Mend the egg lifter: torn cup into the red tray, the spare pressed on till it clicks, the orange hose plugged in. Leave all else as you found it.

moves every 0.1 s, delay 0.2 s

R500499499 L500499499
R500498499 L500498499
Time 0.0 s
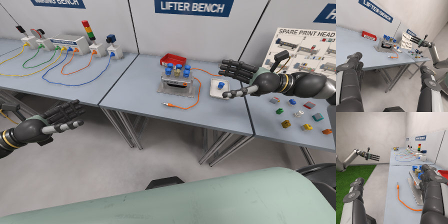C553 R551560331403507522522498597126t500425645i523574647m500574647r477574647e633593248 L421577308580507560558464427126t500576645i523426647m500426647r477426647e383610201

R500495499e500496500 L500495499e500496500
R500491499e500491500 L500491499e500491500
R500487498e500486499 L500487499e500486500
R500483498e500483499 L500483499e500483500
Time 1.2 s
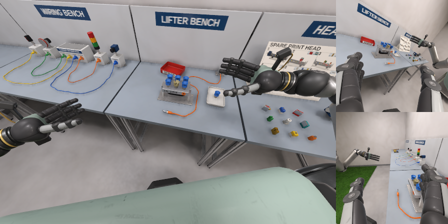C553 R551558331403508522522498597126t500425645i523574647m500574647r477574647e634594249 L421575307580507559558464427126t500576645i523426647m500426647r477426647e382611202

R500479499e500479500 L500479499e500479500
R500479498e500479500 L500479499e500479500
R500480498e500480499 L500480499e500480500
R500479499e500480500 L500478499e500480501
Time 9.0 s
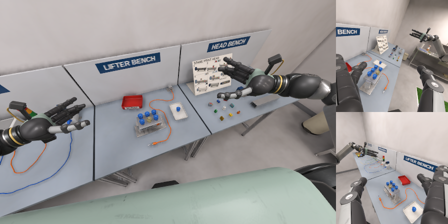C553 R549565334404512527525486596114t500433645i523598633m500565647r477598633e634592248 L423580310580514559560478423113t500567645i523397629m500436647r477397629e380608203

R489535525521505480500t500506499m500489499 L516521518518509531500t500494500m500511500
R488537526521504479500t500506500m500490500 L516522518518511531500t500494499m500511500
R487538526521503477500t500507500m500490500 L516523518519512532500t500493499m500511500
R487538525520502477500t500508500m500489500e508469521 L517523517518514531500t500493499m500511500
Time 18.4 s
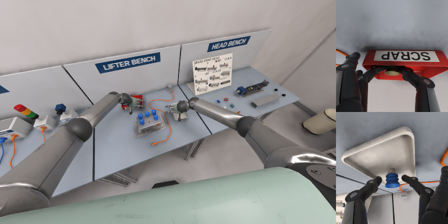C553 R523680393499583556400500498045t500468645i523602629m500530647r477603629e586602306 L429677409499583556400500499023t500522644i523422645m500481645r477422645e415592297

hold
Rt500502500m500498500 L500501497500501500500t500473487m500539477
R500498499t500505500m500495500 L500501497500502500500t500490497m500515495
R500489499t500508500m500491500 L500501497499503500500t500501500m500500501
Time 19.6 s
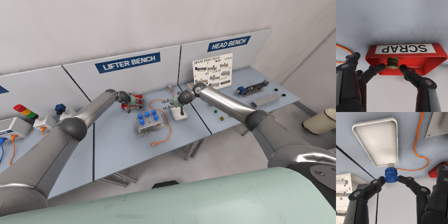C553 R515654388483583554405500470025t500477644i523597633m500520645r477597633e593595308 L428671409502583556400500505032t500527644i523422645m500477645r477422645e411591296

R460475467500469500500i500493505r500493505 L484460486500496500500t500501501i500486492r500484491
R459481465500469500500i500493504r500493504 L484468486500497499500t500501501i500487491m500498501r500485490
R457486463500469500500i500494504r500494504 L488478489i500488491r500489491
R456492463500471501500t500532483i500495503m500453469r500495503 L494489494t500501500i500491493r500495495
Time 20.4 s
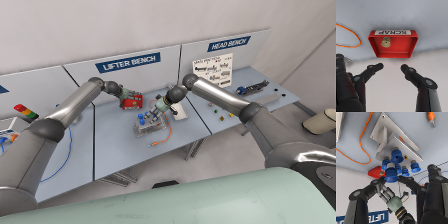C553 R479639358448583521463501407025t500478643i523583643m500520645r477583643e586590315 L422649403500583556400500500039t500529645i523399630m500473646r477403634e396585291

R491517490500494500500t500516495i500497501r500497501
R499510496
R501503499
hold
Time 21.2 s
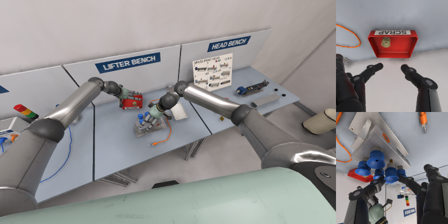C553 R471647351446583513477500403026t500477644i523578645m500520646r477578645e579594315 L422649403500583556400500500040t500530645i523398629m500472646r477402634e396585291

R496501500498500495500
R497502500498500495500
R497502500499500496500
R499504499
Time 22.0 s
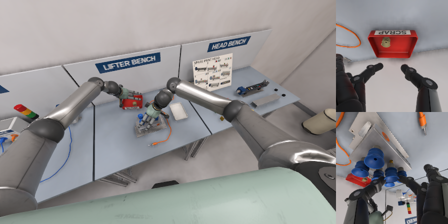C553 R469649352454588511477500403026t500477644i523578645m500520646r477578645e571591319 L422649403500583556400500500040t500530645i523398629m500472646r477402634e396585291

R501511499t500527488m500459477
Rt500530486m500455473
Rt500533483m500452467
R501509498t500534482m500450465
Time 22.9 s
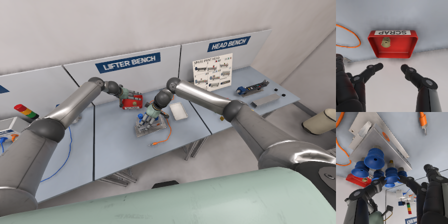C553 R469649352454588511477500403024t500479643i523578645m500520645r477578645e571591319 L422649404500583556400500500040t500530645i523398629m500472646r477402634e397585291

Rt500524490i500495502m500462480r500495502
Rt500518493i500494502m500470486r500494502
R501499499t500515495i500497501m500474489r500497501
Ri500501500r500501500
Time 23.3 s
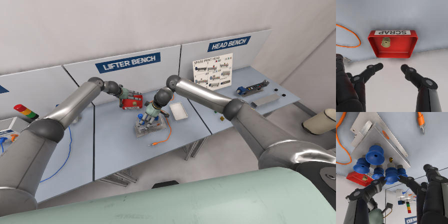C553 R469646352454588510477499403024t500478643i523576646m500520645r477576646e571590319 L422649403500583556400500500040t500530645i523398629m500472646r477402634e396585291

R502500499499500498500i500503499m500475490r500503499e496493504
R503500498499500496500e493488507
R503500498499500495500e491486508
R503501498499500494500t500517494i500502499r500502499
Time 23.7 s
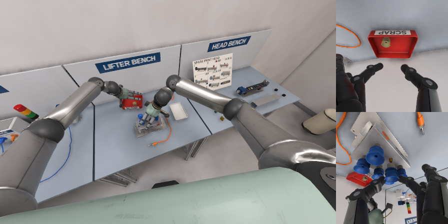C553 R469646352455589510477499403026t500477644i523575646m500520646r477575646e570589320 L422649403500583556400500500040t500530645i523398629m500472646r477402634e396585291

R503501498499500494500e488487507
R503501498499500494500
R503501499499500495500e489487506
R503501498499500496500
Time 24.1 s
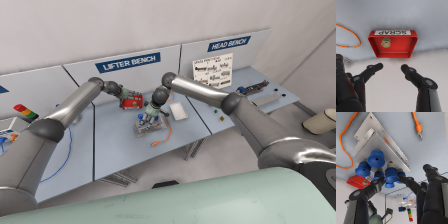C553 R471647351463593508477499403026t500477644i523577646m500520646r477577646e567583323 L422649403500583556400500500040t500530645i523398629m500472646r477402634e396585291

R503500499499500497500
hold
R501499499
hold
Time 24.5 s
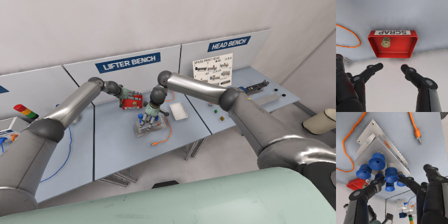C553 R472648351469595507477499403026t500477644i523577645m500520646r477577645e564579324 L422649403500583556400500500040t500530645i523398629m500472646r477402634e396585291

hold
R500499499501500502500e504496501
R500499499501500505500e510497500
R501499499501500506500
R501499499500500505500
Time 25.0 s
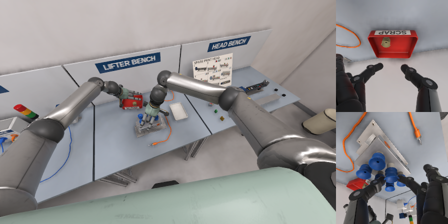C553 R472648351468595507477500403026t500477644i523577645m500520646r477577645e564579324 L422649403500583556400500500040t500530645i523398629m500472646r477402634e396585290

R500498500500500505500
R499498500501500505500
R500499499501500506500
R501499499501500506500
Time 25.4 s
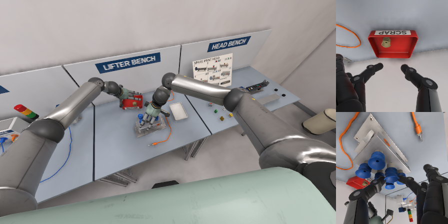C553 R471648352461592508477498403026t500477644i523577645m500520646r477577645e569580323 L422649403500583556400500500040t500530645i523398629m500472646r477402634e396585291

R501499499501500505500
R500499500501500505500
R499500500501500505500
R500501499501500504500
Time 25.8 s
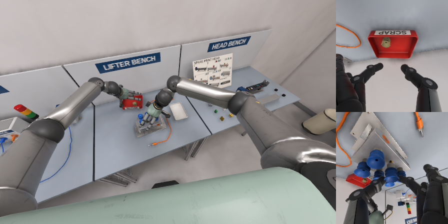C553 R471648352454588509477498403026t500477644i523577645m500520646r477577645e574583322 L422649403500583556400500500040t500530645i523398629m500472646r477402634e396585291

R500503499500500503500
R500505499500500502500
R501507499
R501508499
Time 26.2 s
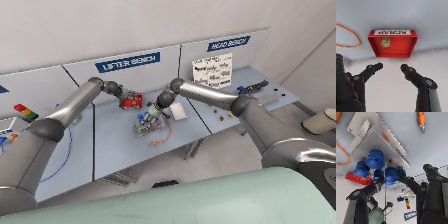C553 R470648352449585509477497403026t500477644i523577645m500520646r477577645e577585320 L422649403500583556400500500040t500530645i523398629m500472646r477402634e396585291

R502508498t500521492m500470486
R502508498t500524490m500465482
Rt500528487m500460478
Rt500531485m500456474
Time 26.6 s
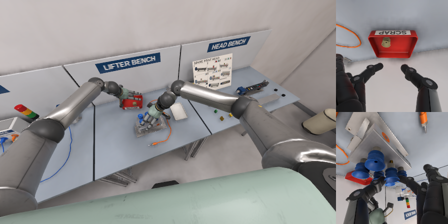C553 R470650353447584510477497403025t500477644i523577645m500520646r477577645e577586320 L422649403500583556400500500040t500530645i523398629m500472646r477402634e396586291

R502507498t500535481m500451466
R502501498
R502495498
R501491498
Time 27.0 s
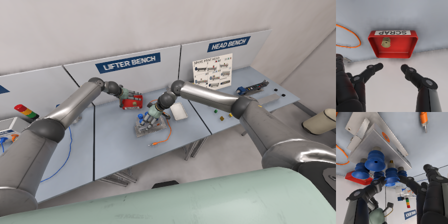C553 R470650353447584510477497403024t500479643i523577645m500520645r477577645e577586320 L422650403500583556400500500040t500530645i523398629m500472646r477402634e396586291

R500487498t500530485i500499500m500456473r500499500
R501491498t500524490i500495502m500463481r500495502
Rt500519493i500494502m500470487r500494502
Rt500515495i500498501m500475490r500498501
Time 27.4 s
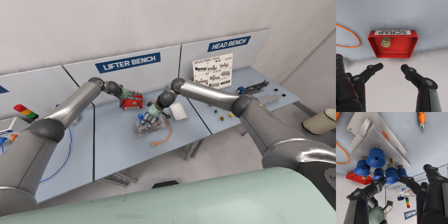C553 R470647352448585510477497403024t500479643i523577645m500520645r477577645e577585320 L422649403500583556400500500040t500530645i523398629m500472646r477402634e396585290

Ri500502500r500502500
R501500499
R504504497501500501500t500517494i500503499r500503499
R506509495501500502500
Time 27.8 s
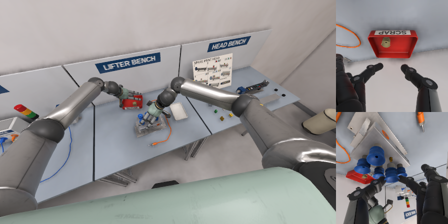C553 R470646352448585509477497403025t500477644i523574647m500520646r477574647e577584320 L422649403500583556400500500040t500530645i523398629m500472646r477402634e396585291

R506511496501500502500
R504510498
R502509499
R501512499t500520492i500501499m500470486r500501499
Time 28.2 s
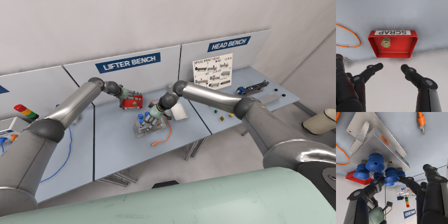C553 R472649351446584510477497403025t500477644i523577646m500520646r477577646e580587318 L422649403500583556400500500040t500530645i523398629m500472646r477402634e396585291

R501512499t500524490m500465483
Rt500526488m500460477
Rt500529486m500456473
Rt500532483m500452468
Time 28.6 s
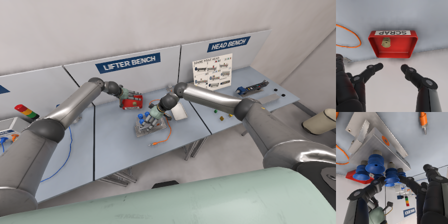C553 R471650352445583511477498403024t500479643i523577645m500520645r477577645e581588319 L422649404500583556400500500040t500530645i523398629m500472646r477402634e396586292

R502510498t500533482m500451466
R502504498
R503499498
R502494498
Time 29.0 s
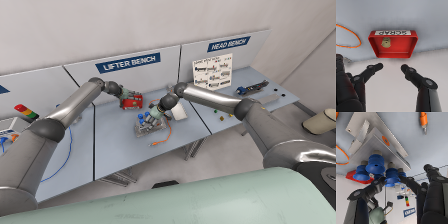C553 R471650352445583511477498403023t500480642i523578645m500520645r477578645e580588318 L422649404500583556400500500040t500530645i523398629m500472646r477402634e396586291

R501490498
R500490498t500528487i500498501m500456473r500498501
Rt500523491i500495502m500462480r500495502
Rt500517494i500494503m500470487r500494503
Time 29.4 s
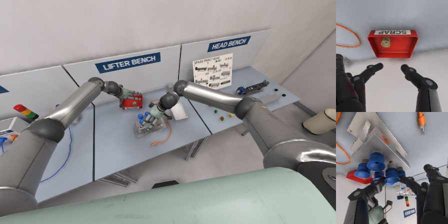C553 R472647351446584510477498403023t500479642i523578645m500520645r477578645e581586318 L422649403500583556400500500040t500530645i523398629m500472646r477402634e396585290

Rt500515495i500497501m500475490r500497501
Ri500501500r500501500
Ri500503499r500503499
R499500500500500499500
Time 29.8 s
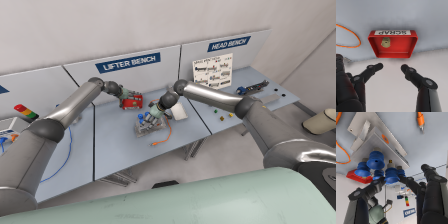C553 R472647351446584510477498403025t500478643i523573647m500520646r477573647e581586319 L422649403500583556400500500040t500530645i523398629m500472646r477402634e396585291

R496501501499500497500i500503499r500503499
R494503501498500496500
R496506500499500497500
R498509499
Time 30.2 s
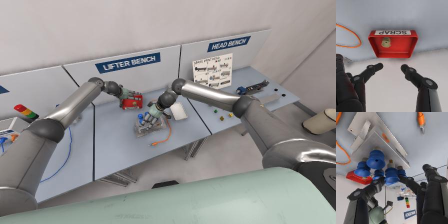C553 R470647352449585510477497403025t500478644i523576646m500520646r477576646e578585319 L422649403500583556400500500040t500530645i523398629m500472646r477402634e396585291

R500510499
R501509498t500517494m500472488
R501508498499500499500t500521492m500466483
Rt500521492m500467484
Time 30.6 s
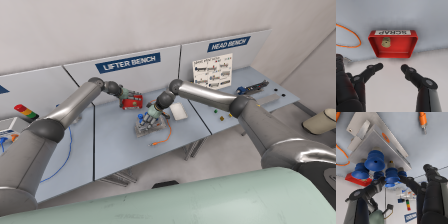C553 R469650352450586510477498403025t500479643i523577646m500521646r477577646e575586320 L422649403500583556400500500040t500530645i523398629m500472646r477402634e396586291

R500499500t500516494i500499500m500475489r500499500
Rt500517494m500472488
R500501500t500522490i500501499m500464481r500501499
R500506500t500522491i500501500m500465482r500501500
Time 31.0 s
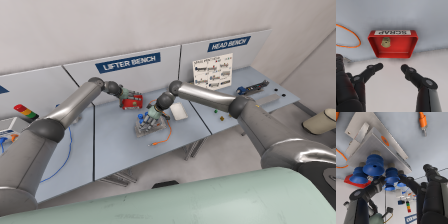C553 R470652352451587509477497403024t500479643i523576646m500520646r477576646e575586320 L422649403500583556400500500040t500530645i523398629m500472646r477402634e396585291

R500510500t500517494i500499500m500472488r500499500
R501514499t500520492i500499500m500466484r500499500
R501518499t500523490i500500499m500461479r500500499
R501522499t500526488i500502499m500457475r500502499
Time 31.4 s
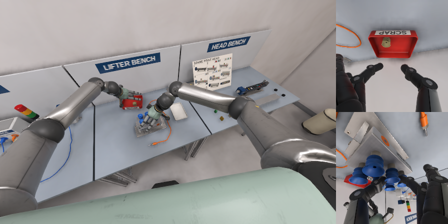C553 R469653353450586509477497403024t500479643i523576646m500521646r477576646e575587320 L422649404500583556400500500040t500530645i523398629m500472646r477402634e396586291

R502520499t500528486m500454471
Rt500529484m500454468
R507508497m500456469
R507501497t500526486
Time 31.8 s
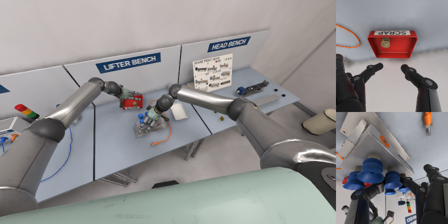C553 R469656353449586510476497403013t500485641i523578645m500515644r477578645e575589319 L422650404500583556400500500040t500530645i523398629m500472646r477402634e397586291

R507495497
R507491497
R507489497
R507487498
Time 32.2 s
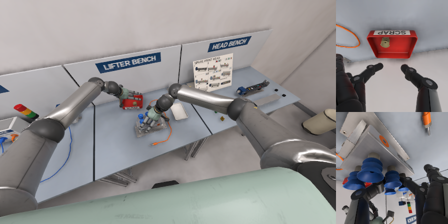C553 R469656352450586509476496403013t500484641i523578645m500515644r477578645e575588318 L422650403500583556400501500040t500530645i523398629m500472646r477402634e397585290

R507487498t500526486m500458470
Rt500525487m500461473
Rt500522489m500464476
Rt500520490m500467479
Rt500518492m500470482
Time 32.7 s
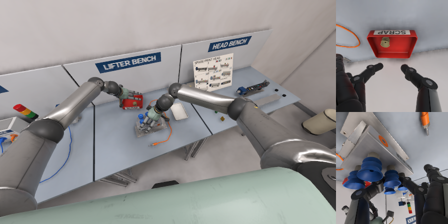C553 R469655351450586509476496403014t500483643i523578645m500514645r477578645e576588318 L423650402500583556400500500040t500530645i523398629m500472646r477402634e397585289

R507488499501498500500t500510496m500484492
R507489499501497500500t500501500m500499500
R506489499501496500500t500500499m500500499
R506490500501496500500t500500499m500500499
R505491501501497500500
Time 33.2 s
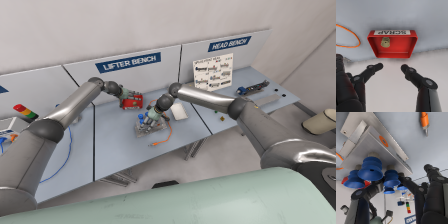C553 R469655351450586508478496402018t500480644i523578645m500516647r477578645e576588318 L423650403500583556400500500040t500530645i523398629m500472646r477402634e397585290

R505491502502498500500t500501498i500502499m500501499r500502499
R505486502502498500500t500497498i500503499m500505499r500503499
R504477502t500491499i500513493m500512500r500513493
R505468500t500488499i500517490m500512501r500517490
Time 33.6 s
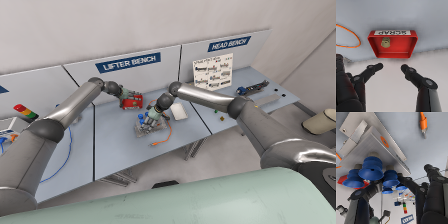C553 R470654351450586505483496402022t500478645i523578644m500518646r477578644e575587319 L422650403500583556400500500040t500530645i523398629m500472646r477402634e397585290

R508464491502498501500i500516490m500508501r500516490
R510480476502494502500t500496501i500513491m500503501r500513491
R513497464502491504500t500501501i500508494r500508494
R516514458502488505500
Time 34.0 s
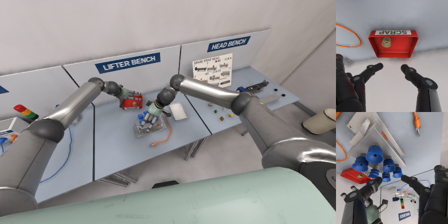C553 R471643349449586505486497401044t500468644i523596635m500529646r477596635e576583321 L422649403500583556400500500040t500530645i523398629m500472646r477402634e396586291

R517525458503485506500i500502498r500502498e530516482
R514534464503484507500
R511543471503484507500
R508545479503486506500
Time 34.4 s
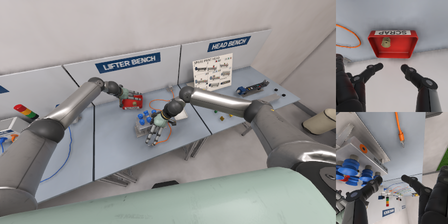C553 R477650332442582497506501400043t500469645i523602630m500529647r477602630e589587315 L422649403500583556400500500040t500530645i523398629m500472646r477402634e396585291

R505543487502489504500
R503536493501492503500
R501527497501495502500
R500515499
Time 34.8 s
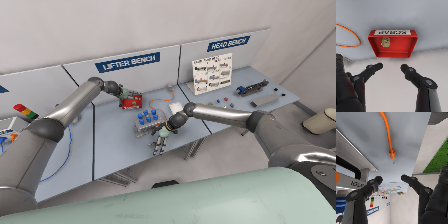C553 R480669324438577488525504403042t500469645i523602629m500529647r477602629e594596308 L422649403500583556400500500040t500530645i523398629m500472646r477402634e396585291

R500505499
hold
hold
hold
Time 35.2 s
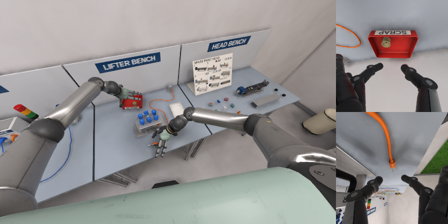C553 R480675323437576486528505404042t500469645i523602629m500529647r477602629e592599306 L422649403500583556400500500040t500530645i523398629m500472646r477402634e396585291

R502507499500498500500t500503500m500496500
R503515499500497500500t500505500m500495500
R503518499500498500500t500501500m500499500
R501516498t500510498i500498502m500485496r500498502
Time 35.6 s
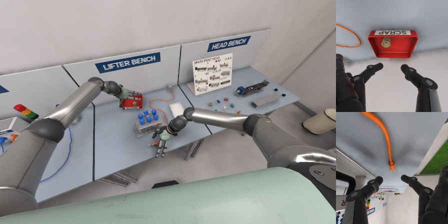C553 R480677323438577485529505405039t500470645i523602629m500527647r477602629e592599306 L422649403500583556400500500040t500530645i523398629m500472646r477402634e396585291

R500514498t500501500i500501500m500498500r500501500
R501512499t500506499i500499501m500492498r500499501
R501507500t500498501i500501499m500505502r500500499
hold
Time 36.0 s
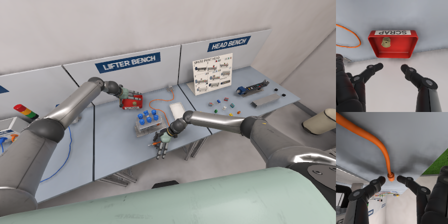C553 R481684323438576484531505405026t500476644i523603629m500520645r477603629e590601305 L422649403500583556400500500040t500530645i523398629m500472646r477402634e396585291

Rt500498501m500506502r500503497
Rm500506502r500502498
Rt500501500m500502502r500504497
Rt500505500m500498501
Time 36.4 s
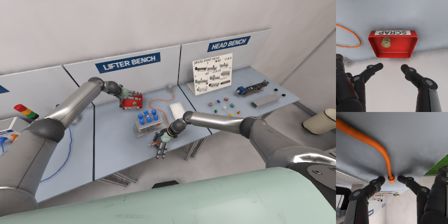C553 R481685324437576484531505405028t500475645i523601631m500520645r477599632e589602306 L422649403500583556400500500040t500530645i523398629m500472646r477402634e396585291

hold
Rt500505500m500497501
Rt500505500m500497501
Rt500505500m500497501
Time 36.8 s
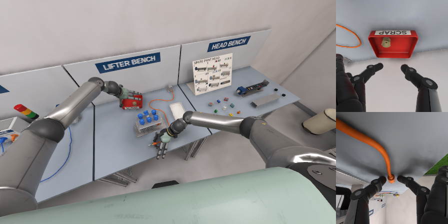C553 R481685323437576484531505405024t500478645i523601631m500519646r477602630e589602306 L422649403500583556400500500040t500530645i523398629m500472646r477402634e396585291

Rt500505500m500496501
Rt500505500
Rt500505500m500496500
Rt500505500m500495500
